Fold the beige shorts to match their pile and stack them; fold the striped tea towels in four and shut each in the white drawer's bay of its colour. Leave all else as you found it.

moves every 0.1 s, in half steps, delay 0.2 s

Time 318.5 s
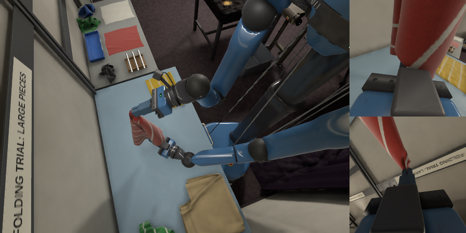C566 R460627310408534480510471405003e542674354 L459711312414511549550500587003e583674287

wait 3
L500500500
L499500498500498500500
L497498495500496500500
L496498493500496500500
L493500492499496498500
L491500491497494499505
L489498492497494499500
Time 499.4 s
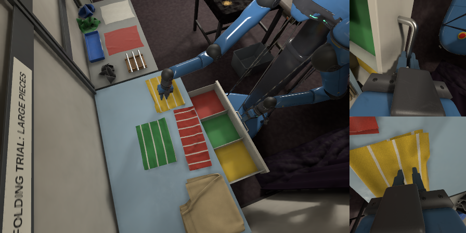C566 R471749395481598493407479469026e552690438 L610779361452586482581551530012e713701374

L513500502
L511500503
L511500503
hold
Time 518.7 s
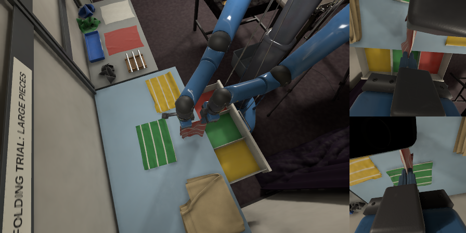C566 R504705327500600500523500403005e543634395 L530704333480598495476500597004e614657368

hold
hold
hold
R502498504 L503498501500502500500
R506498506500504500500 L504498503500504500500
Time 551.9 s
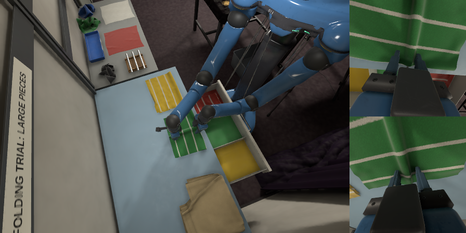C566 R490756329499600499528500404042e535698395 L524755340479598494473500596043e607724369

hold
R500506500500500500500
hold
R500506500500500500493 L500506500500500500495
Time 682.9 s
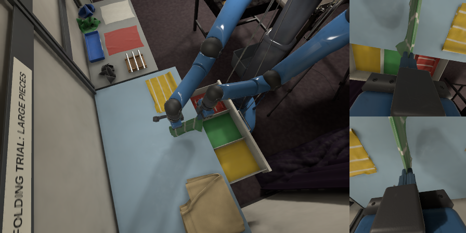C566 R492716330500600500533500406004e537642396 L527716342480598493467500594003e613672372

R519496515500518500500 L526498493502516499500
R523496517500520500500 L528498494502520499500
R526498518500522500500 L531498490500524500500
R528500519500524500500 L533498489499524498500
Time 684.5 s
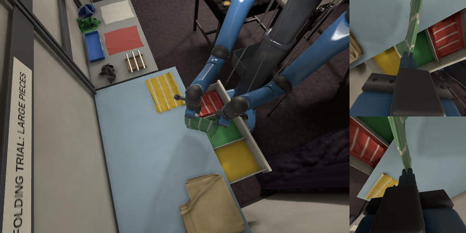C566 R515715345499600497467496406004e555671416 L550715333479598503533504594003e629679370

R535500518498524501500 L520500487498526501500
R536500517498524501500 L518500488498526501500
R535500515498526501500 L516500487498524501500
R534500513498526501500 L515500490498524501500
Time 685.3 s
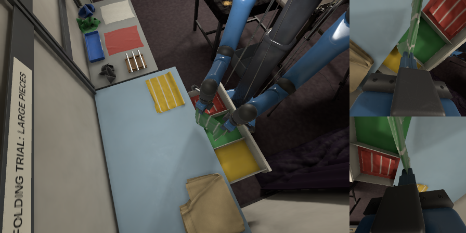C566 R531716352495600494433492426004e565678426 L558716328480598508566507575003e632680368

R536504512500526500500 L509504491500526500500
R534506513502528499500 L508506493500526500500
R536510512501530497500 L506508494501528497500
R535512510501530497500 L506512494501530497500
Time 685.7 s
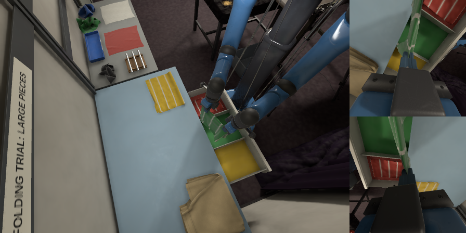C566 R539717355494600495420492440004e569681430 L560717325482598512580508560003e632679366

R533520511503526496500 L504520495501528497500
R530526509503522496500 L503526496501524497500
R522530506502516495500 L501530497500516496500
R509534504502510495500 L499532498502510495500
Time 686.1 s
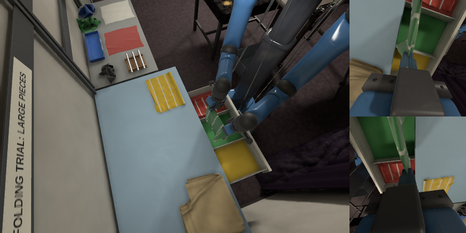C566 R546720357495600498409494459004e572682433 L562720324486598517591506541003e630678364

R501536502 L500536500
R500538500501502497500 L500538500501500497500
R500536500501500497500 L500536500
R500530500 L499528498499498498500
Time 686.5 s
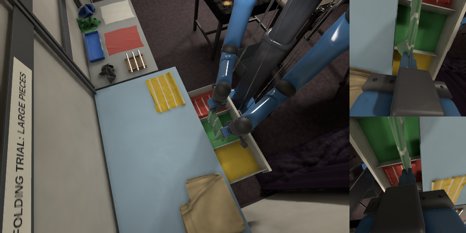C566 R549728358498600499406498467004e572683434 L562727324491598519594502533003e629677363

R500520500499500498500 L500520500
R500512500 L500512500499500498500
L501506502
hold
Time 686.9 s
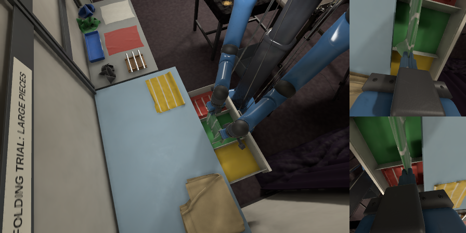C566 R549735358500600500406499467004e572683435 L561734324492598519594501534003e628677363

R500500500502500499500
hold
R500500500500500500500
hold
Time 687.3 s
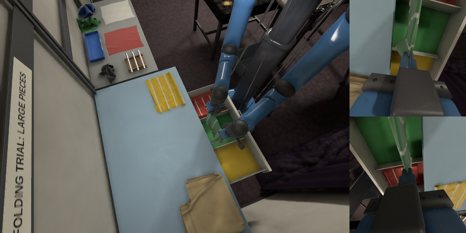C566 R549735358500600500406500467004e572683434 L561735324493598519594500534003e628677363

hold
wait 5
R500502500 L500502500
R500506500 L499506498
R498510501 L497512499503500501500
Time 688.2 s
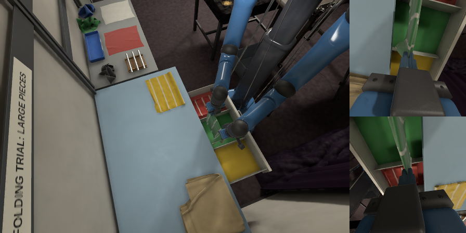C566 R549735358500600500406500467004e572683434 L561735324493598519594500534003e628677363

R496516500 L497518499
R493522499 L495522498
R490524499 L489524497
R485524497 L483524493500502500500
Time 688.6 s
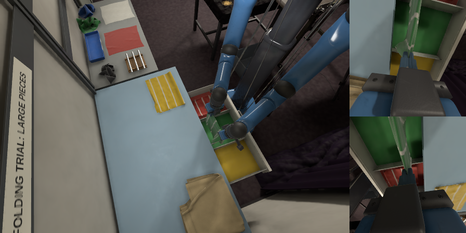C566 R548739358500600500406500467004e572683434 L561738324493598520594500534003e627676362

R478524494 L477524492
R476524493 L475524491
R478526494 L479526491498500501500
R489528497 L489528497
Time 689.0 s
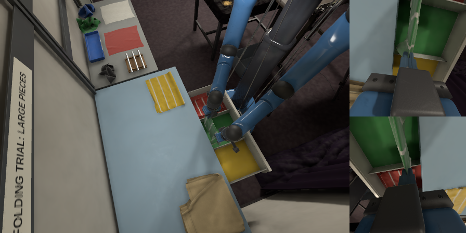C566 R544744357500600500406500467004e571682433 L557744322493598521594500533003e623673359

R501532502499500503500 L501532502499500503500
R509532504497500504500 L508532502497500504500
R515530506497500504500 L516530505497500506500
R520526507498500505500 L522526506497500506500
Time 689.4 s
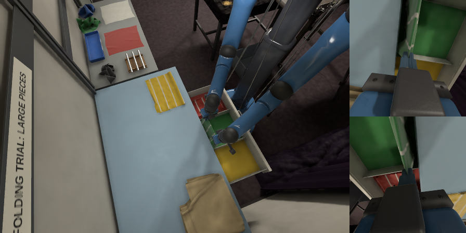C566 R543751356499600500406499467004e569681431 L555751322492598520594501533003e620671357

R525522509498500508500 L525522509497500506500
R531516511498500508500 L528516510498500508500
R532512512498500508500 L532512512498500508500
R532510512496500509500 L533510511498500508500
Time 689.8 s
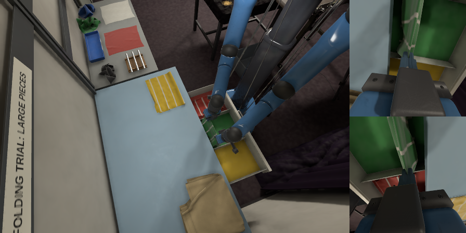C566 R547757358494600498406494467004e572682434 L560757323487598518594506533003e625675360

R533510511496500509500 L533510511498500508500
R533512511498500508500 L532514512496500509500
R531516511498500508500 L531516511496500509500
R528518510498500508500 L530518509498500508500
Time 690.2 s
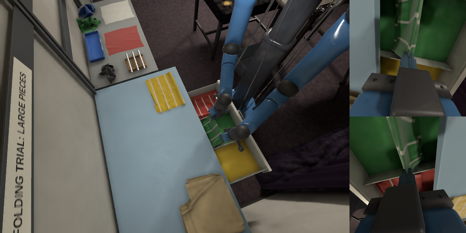C566 R555759360487599495407487467004e576684440 L567759326481597516593513533003e635680367

R526518511498500508500 L528520510498500508500
R526522511497500506500 L526522511497500506500
R526524511497500504500 L525522509497500506500
R525524509499500503500 L524524507498500505500
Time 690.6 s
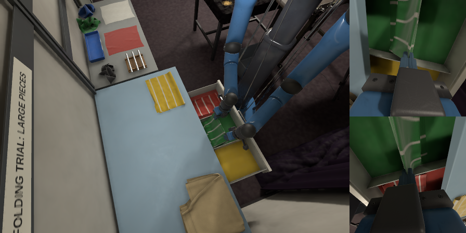C566 R561763363481598493408480467004e578685443 L573764328475596514592520533003e643684372

R524524507499500503500 L525526509
R523526508499500503500 L523526508
R523526508 L523526508498500501500
R522524506 L522526506
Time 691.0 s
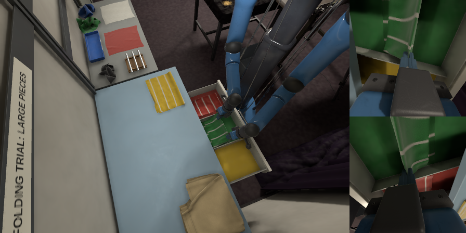C566 R567770365479597492408477467004e580685445 L579770331472595513592523532003e648685376

R519524506 L520524507500500500500
R517524507 L517524507
R517522507501500497500 L517522507501500497500
R514520504 L515520506
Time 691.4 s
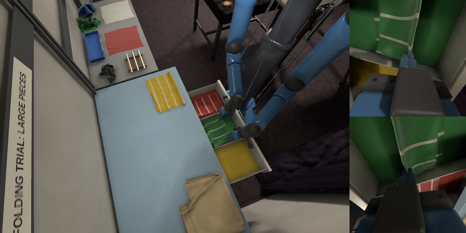C566 R571776367478597492408477467004e581685444 L584776332472595512592523533003e650685377

R512518505 L512518505
R509514504499500498500 L509516504
R508510502 L508512502
R505508502 L505506502501500497500
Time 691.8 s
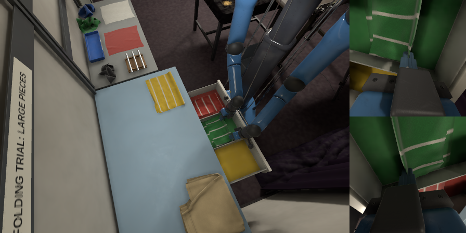C566 R574779367480598493408478467004e581685443 L586779333473595513592522533003e650685377

L503504501
R500502500502500499500
hold
R500500500
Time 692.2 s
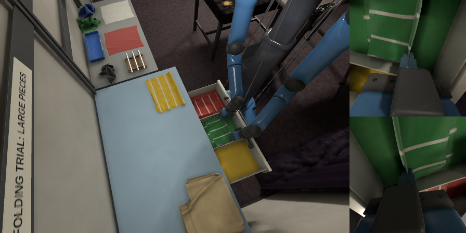C566 R575781368481598493408479467004e581685442 L587781333474596513592521533003e650685377

hold
L503504501
R500504500501500497500 L504506503501500497500
R503508501502500492500 L505510502502500492500
R505510502503502489500 L508514502505500488500
R505512502505500488500 L509516504506500485500
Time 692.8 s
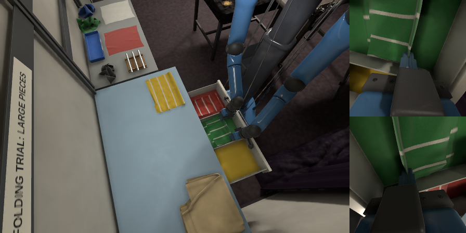C566 R575781368481598493408480467004e581685441 L587781333474596513592521533003e650685377

R499500498500500500500 L499500498500500500500
R496496497 L496498497
hold
hold
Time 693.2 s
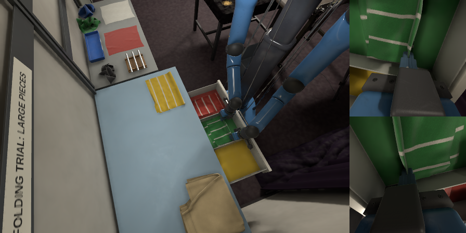C566 R576782368486599495407485467004e581684440 L588781333478597514593516533003e648685375

hold
hold
hold
hold
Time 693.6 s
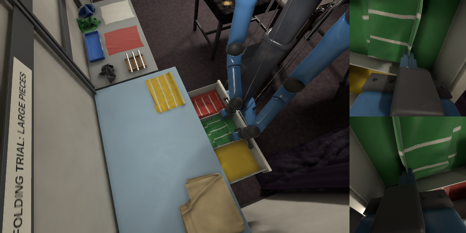C566 R576782368485599494407484467004e581685441 L587781333477596514593517533003e648685376

hold
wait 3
R501500502501500497500 L503504501501500497500
R502498504503500494500 L508504502502500492500
R505500504504500491500 L509504504503500489500
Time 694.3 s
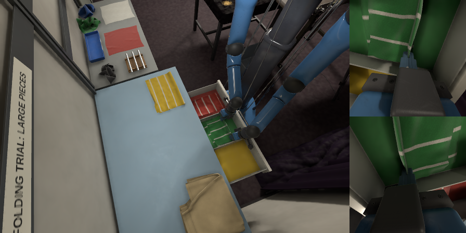C566 R576782368486599494407485467004e581685441 L588781333478596514593517533003e648685376

R506502503504500491500 L512506505503500489500
R509504504504500491500 L512508505503502489500
R509506504504500491500 L512510505503500489500
R509508504502500492500 L512512505503500489500
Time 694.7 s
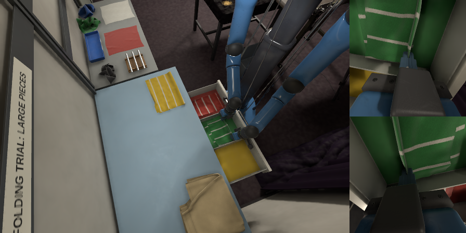C566 R577782368492600497406491467004e581684440 L589781334483597516594511533003e647685375

R508508502502500492500 L512514505503500489500
R505508502505500493500 L512516505504500491500
R504510503503500494500 L511516503504500491500
L508516502
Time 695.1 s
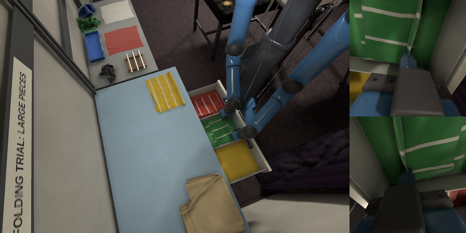C566 R579783369498600499406498466004e580684439 L591782334489598518594504533003e645684373

R499500498500500500500 L500502500500500500500
R497498499501500502500
R500500500
hold
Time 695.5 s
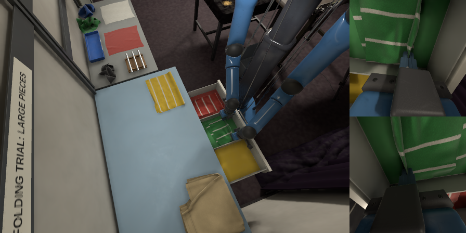C566 R579783369499600500406499466004e580684438 L591782335491598519594502533004e644684372

hold
hold
L500500500
hold
hold
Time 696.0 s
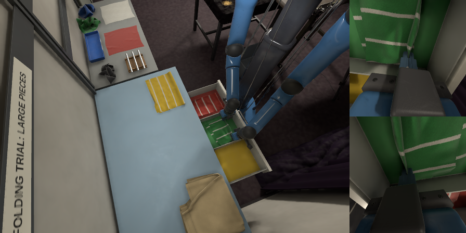C566 R579783369499600500406499466004e580684438 L591782335491598519594502533004e644684372

hold
L500500500
hold
hold
hold
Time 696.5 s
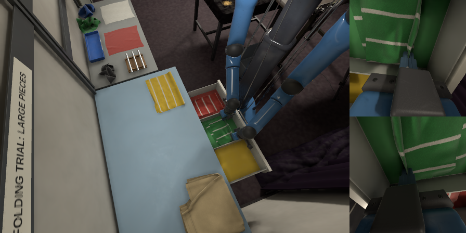C566 R579783369499600500406499466004e580684438 L591782335491598519594502533004e644684372

hold
R498498501501500497519 L502504499501500497518
R496496502 L504506498
R498496501 L504502500
R503494501 L504498500
R507492501500502500500 L508498502
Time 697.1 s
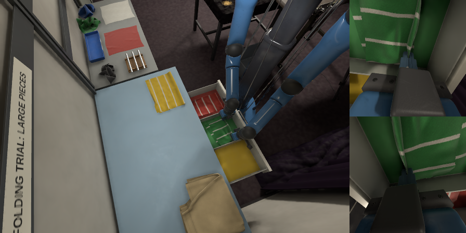C566 R579783369500600500406500466011e580684438 L591782335492598519594501533004e644684372

R511494503 L512496505
R515498506 L515496506
R517500507 L515498506
R517500507 L517500507
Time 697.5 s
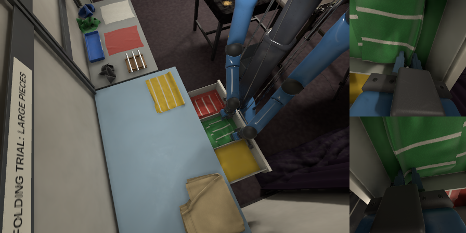C566 R580781370500600500406500467023e580684440 L593782335493598520594500533022e646684373

R516500505 L516500505
R516500505 L516500505
R515498503 L515500506
R511496503 L512498505
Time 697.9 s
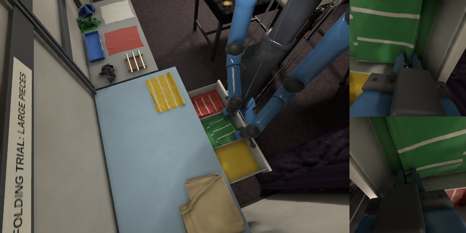C566 R584782371500600500406500467023e581685442 L597782336492598519594501533022e649685377

R506494503 L508494502
R504490503 L504488503
R501482502 L500480500
R497470499 L496470497
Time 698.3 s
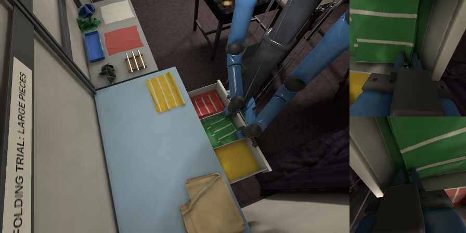C566 R586781372500600500406500467023e581685443 L599781337492598519594501533022e651686378

R492458498 L492460498
R485448494 L486448496
R481442494 L481440494
R477442492 L476440493
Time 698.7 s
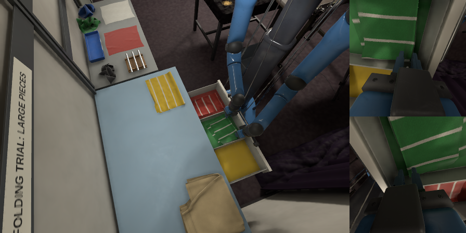C566 R585774372500600500406500467023e581686446 L598775337492598519594501533022e652686380

R476446490 L476446493
R480458493 L480460493
R485474497 L485474494
R493488499 L493488499
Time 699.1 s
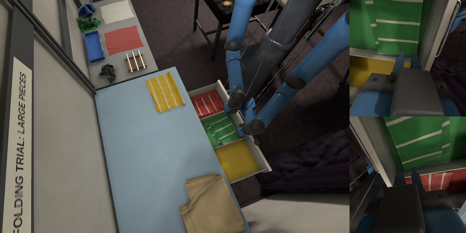C566 R581761370500600500406500467023e580686448 L593762335492598519594501533022e652686380

L497496499
hold
hold
hold
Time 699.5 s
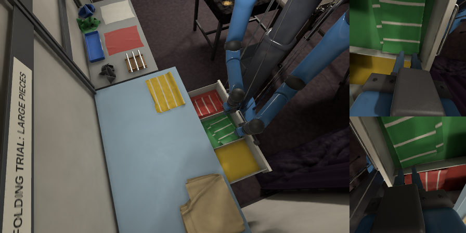C566 R579758370500600500406500467023e580686448 L591758335493598519594501533022e651686379

R499494489500502500507 L495492491499502498507
R498484479497504499514 L491484480497506499514
R493474463496508500500 L484476463496508500500
R490466448494510501520 L480468450496510500512
R491458437493512499500 L473458437495514498500
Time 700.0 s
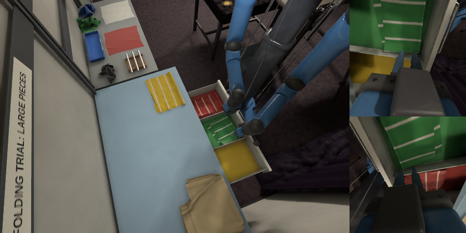C566 R579756367500600499405500468023e580686447 L590756333493598519595501531030e650685378

R491454432493514499507 L470454432495514498507
R490452431493516499500 L469452430493514499500
R489452429493516499507 L469454430493516499507
R489450429490514499500 L470452432493516499500
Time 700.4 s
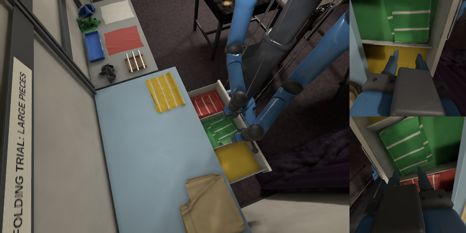C566 R577748354500600494403499477050e579684437 L585748319495599515597501522049e642683369

R490450431490514499507 L471452429493514499507
R490450431493514499500 L469452430493514499500
R490452431493514499507 L469452430493516499507
R490452431491516500500 L470452432493516499500
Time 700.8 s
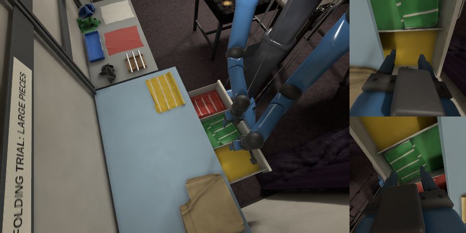C566 R575737338500599488401499489064e578680425 L579737304497599510599501511063e633677357

R490452431491516500500 L470452432493514499500
R490452431491514500500 L472452431493514499500
R490452435493514499500 L471454434493514499500
R491458441493512499500 L473460442493512499500
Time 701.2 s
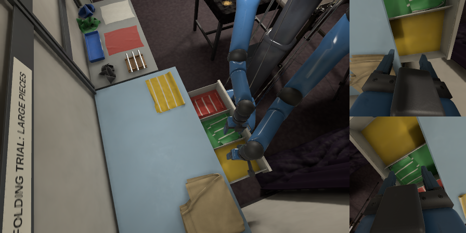C566 R572726322499598482400499501071e578673413 L572727288499600506600501499070e624667346

R493464449493510499500 L478464451495510498500
R494474464496508500500 L485474465496508500500
R496482480 L491484480498506501500
R500492491498502501500 L495492491
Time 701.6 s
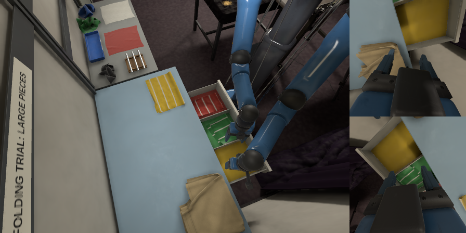C566 R571717309497597477401500510071e577665402 L566718275501600501599500489070e617655336

hold
R501500502
hold
hold
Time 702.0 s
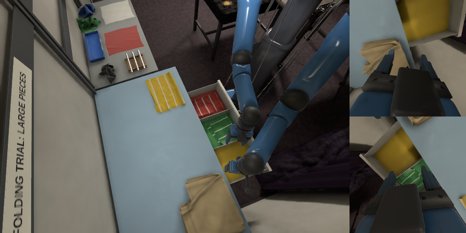C566 R570715306496597476401499513071e577663400 L565716272500600501599500487070e615652333

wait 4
B500500498
B500501492
B500501483
B500502474
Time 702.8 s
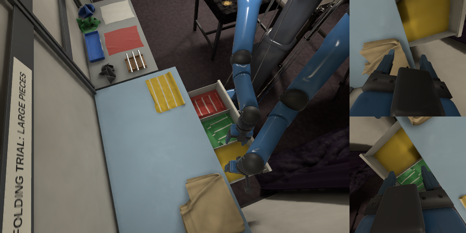C566 R570715306496597476401499513071e577663400 L565716272500600501599500486070e615652333

B501502465
B501503457
B500503450
B500504443
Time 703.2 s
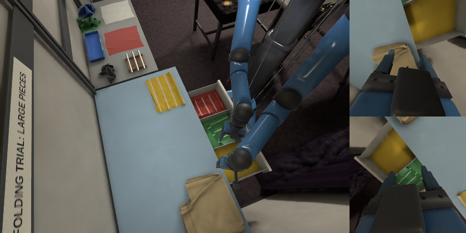C566 R560715311494597477402499520071e574663404 L553716277500600501598500479070e607652334

B501504437
L499498503 B501505432
B501505427
B501505423
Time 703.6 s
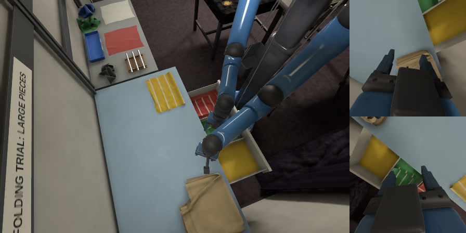C566 R537715326490597478408499540071e569663416 L523716295500600501592500460070e586652341

B501505422
B501506421
L503498501498500501500 B501506420
B501505421
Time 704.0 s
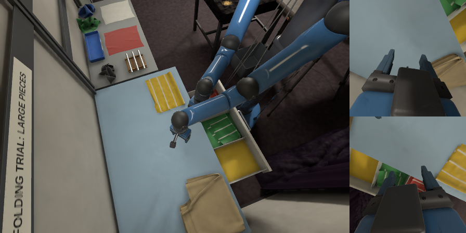C566 R517715347486597481418500558071e567663427 L496716319501600500581500442070e570652350

B501505424
B501505427
B501505430
B501504435
